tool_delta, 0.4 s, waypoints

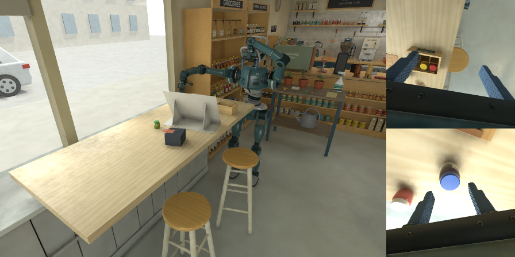R -124 621 2024, -19 98 -1, -5 -2 -100, 62. L 479 346 1942, 0 100 0, 83 0 -56, 110. Base. Camera 1739, -1 43 90, 100 1 0

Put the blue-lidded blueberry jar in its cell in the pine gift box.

R508500537502522516500 L500500500 B500500500
